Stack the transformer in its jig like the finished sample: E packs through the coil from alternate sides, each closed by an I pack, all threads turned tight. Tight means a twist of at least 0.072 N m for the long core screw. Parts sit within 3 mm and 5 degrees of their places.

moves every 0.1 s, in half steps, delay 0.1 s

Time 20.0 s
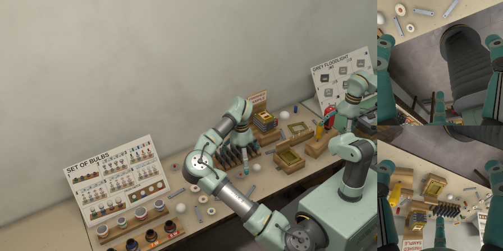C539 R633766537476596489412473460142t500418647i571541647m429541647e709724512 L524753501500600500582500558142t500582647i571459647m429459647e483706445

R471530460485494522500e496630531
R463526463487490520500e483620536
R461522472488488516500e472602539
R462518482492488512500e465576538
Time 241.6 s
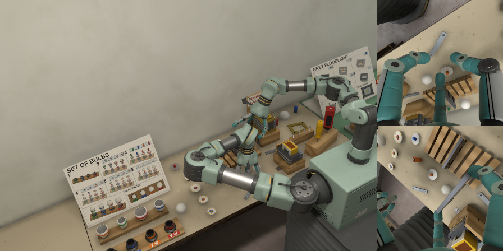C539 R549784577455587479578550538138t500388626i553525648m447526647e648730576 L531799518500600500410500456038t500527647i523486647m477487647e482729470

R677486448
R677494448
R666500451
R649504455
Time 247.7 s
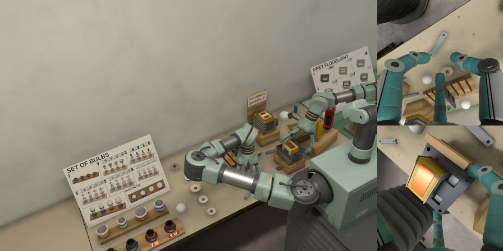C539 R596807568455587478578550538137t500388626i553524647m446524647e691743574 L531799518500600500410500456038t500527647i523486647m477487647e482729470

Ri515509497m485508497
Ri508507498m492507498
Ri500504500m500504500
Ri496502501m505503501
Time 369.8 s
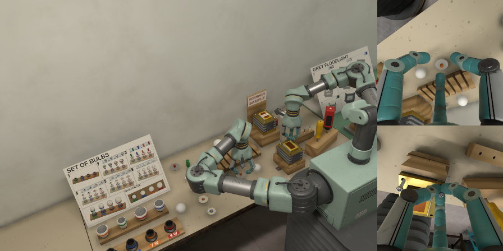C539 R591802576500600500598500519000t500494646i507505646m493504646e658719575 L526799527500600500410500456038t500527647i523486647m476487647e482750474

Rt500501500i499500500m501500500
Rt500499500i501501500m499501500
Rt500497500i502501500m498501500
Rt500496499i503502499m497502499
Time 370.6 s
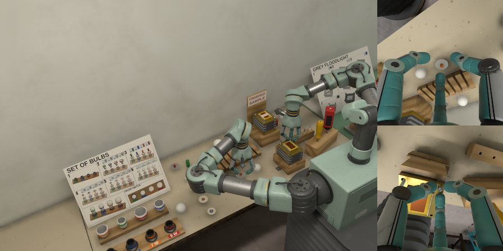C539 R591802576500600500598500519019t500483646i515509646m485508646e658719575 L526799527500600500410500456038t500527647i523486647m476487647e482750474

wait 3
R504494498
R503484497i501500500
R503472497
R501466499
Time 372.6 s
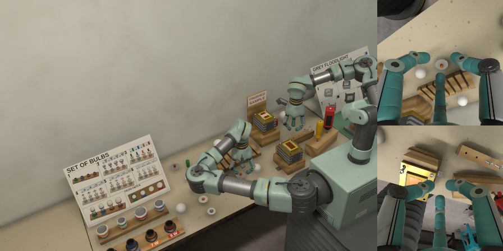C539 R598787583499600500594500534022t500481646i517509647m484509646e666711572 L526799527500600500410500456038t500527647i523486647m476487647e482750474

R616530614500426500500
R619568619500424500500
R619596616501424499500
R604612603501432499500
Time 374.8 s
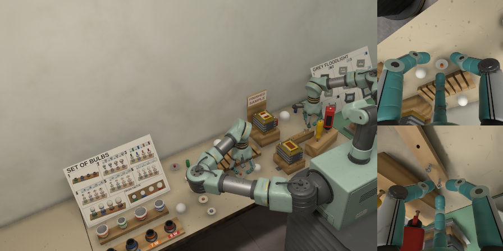C539 R626815612500600500555500583022t500481646i517509647m484509646e681730575 L526799527500600500410500456038t500527647i523486647m476487647e482750474

R501528496
R500516497
hold
hold
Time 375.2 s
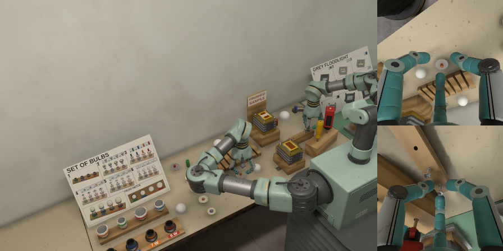C539 R626819611500600500556500583022t500481646i517509647m484509646e680732576 L526799527500600500410500456038t500527647i523486647m476487647e482750474

hold
hold
Rt500504500i495498500m504498500
hold
Rt500504500
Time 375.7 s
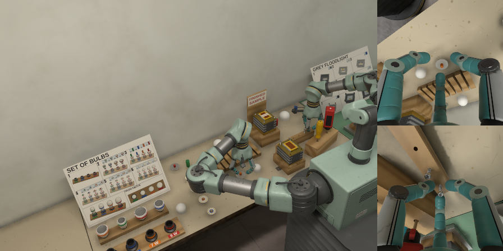C539 R626819611500600500556500583016t500484646i514508647m486508646e680732576 L526799527500600500410500456038t500527647i523486647m476487647e482750474

Rt500504500i495497499m504498500
Rt500504500i495497499m504498500
Rt500504500i496497500m504498500
Rt500504500i496498500m504497500
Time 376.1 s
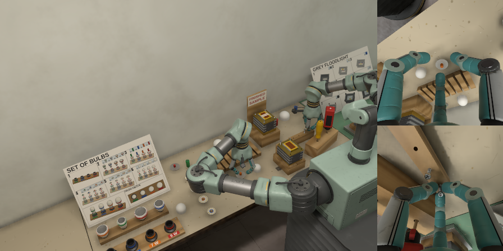C539 R626819611500600500556500583006t500489646i509505646m490506647e680732576 L526799527500600500410500456038t500527647i523487647m476487647e482750474

Rt500504500i496498500m504497500
Rt500504500i496498500m504497500
Rt500501499i498499498m502499498
Rt500504498i494496496m506496496
Rt500506496i492495494m509495494
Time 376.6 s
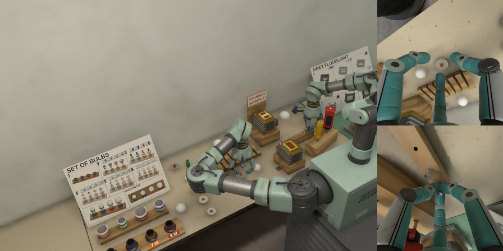C539 R626819611500600500556500583001t500491646i507504646m492504647e680732576 L526799527500600500410500456038t500527647i523486647m476487647e482750474

hold
Ri493496496m508496495
hold
hold
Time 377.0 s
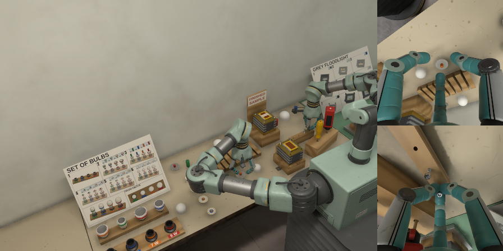C539 R626819611500600500556500583000t500492646i506503646m493504646e680732576 L526799527500600500410500456038t500527647i523486647m476487647e482750474

R501484499m507495496
R501468499
R501440499
R500412494
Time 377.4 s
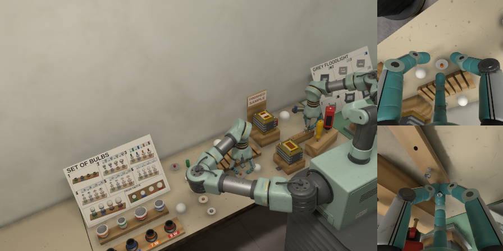C539 R626817612500600500556500583000t500492646i506503646m493504646e681730575 L526799527500600500410500456038t500527647i523486647m476487647e482750474

R495388485500502500500
R489374468500504500500e503424481
R472368436500510500500
R456366400500514500500
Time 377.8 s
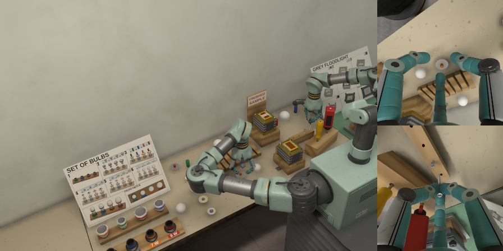C539 R625802609500600500556500583000t500492646i506503646m493504646e683720573 L527799527500600500410500456038t500527647i523486647m476487647e482750474

R440370370500518500500
R431380350500520500500
R429406340499522499500
R427434336499524499500
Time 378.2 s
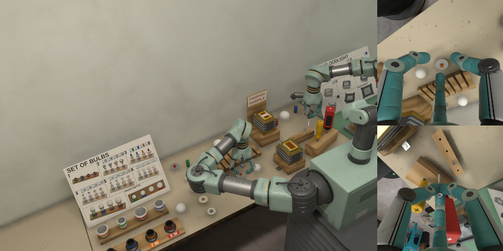C539 R616783591499600501564500577000t500492646i506503646m493504646e682707568 L526799527500600500410500456038t500527647i523487647m476487647e482750474

R429466340499522499500
R434492350499522501500
R445524377499518501500
R459548406499514501500
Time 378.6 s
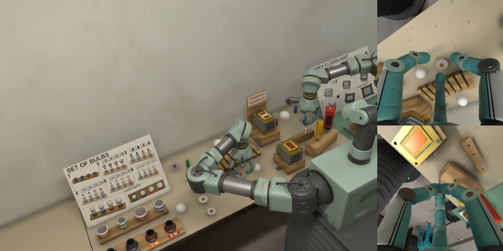C539 R605777568500600501572499569000t500492646i506503646m493504646e673703568 L526799527500600500410500456038t500527647i523487647m476487647e482750474

R475558442e453524516
R489552468
R498534487
hold
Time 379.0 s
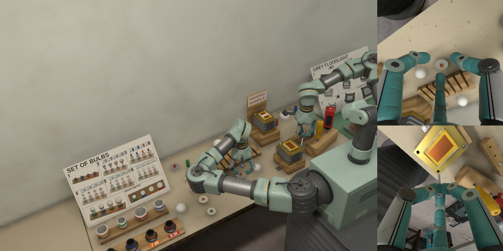C539 R601785559500600501575500566000t500492646i506503646m493504646e667706570 L526799527500600500410500456038t500527647i523486647m476487647e482750474

R503506497
hold
hold
hold
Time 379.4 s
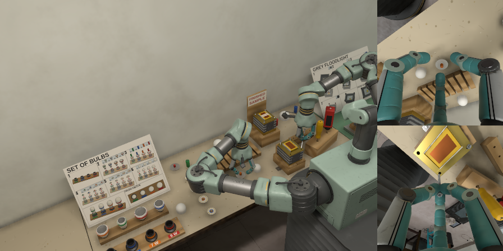C539 R601787558500600500575500566000t500492646i506503646m493504646e667706570 L526799527500600500410500456038t500527647i523487647m476487647e482750474

Ri493497496
hold
hold
R503498500
hold
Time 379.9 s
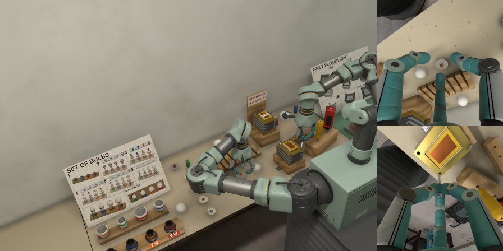C539 R601787558500600500575500566000t500492646i506503646m493504646e667706570 L526799527500600500410500456038t500527647i523486647m476487647e482750474

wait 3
R503500500
R504502501
R504504501
R504508501
R503510500
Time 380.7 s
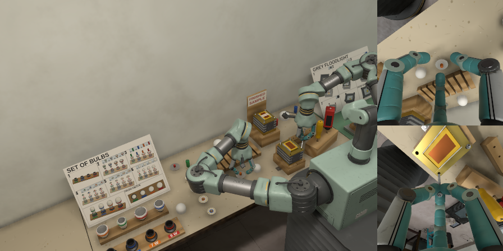C539 R601788559499600500575500566000t500492646i506503646m493504646e667707570 L526799527500600500410500456038t500527647i523486647m476487647e482750474

R501512499
R498510496
R494508495
R497506494
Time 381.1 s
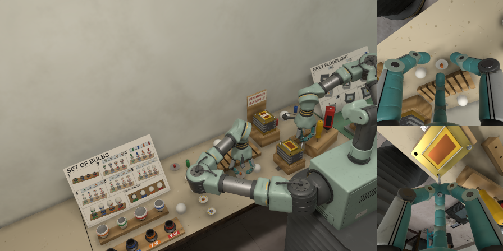C539 R601790559500600500575500566000t500492646i506503646m493504646e667708571 L526799527500600500410500456038t500527647i523486647m476487647e482750474

R498506496
R501508499
R503510500
R503512500
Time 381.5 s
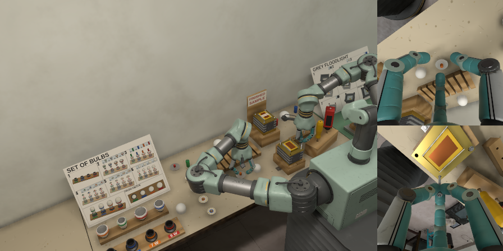C539 R600791559500600500575500566000t500492646i506503646m493504646e666709571 L526799527500600500410500456038t500527647i523487647m476487647e482750474

R501512499
R503512497
R503512497
R501512499
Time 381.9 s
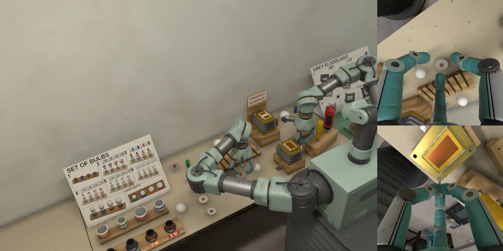C539 R601794559500600500575500566000t500492646i506503646m493504646e666710572 L526799527500600500410500456038t500527647i523486647m476487647e482750474

R501512499
R501512499
R501514499
R503514497
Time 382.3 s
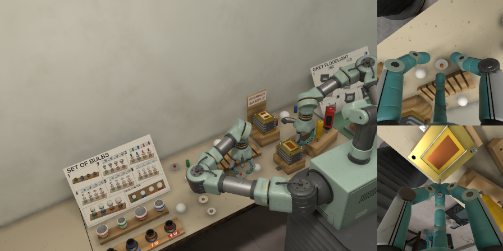C539 R600795559499600500575500566000t500492646i506503646m493504646e665712572 L526799527500600500410500456038t500527647i523486647m476487647e482750474

R501498499i494498497m508494495
hold
hold
R501496499
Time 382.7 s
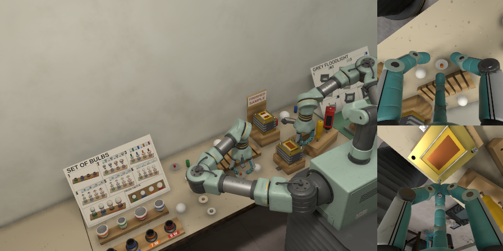C539 R600796559500600500575500566000t500492646i505504645m493504646e665712572 L526799527500600500410500456038t500527647i523486647m476487647e482750474

hold
R503496497
R503496497
R503494497
R501492496499502499500
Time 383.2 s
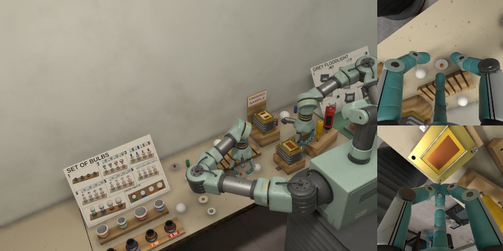C539 R600795559500600500575500566000t500492646i505504646m493504646e665712572 L526799527500600500410500456038t500527647i523487647m476487647e482750474

hold
R498494496
R500496494i495497498
R503498494
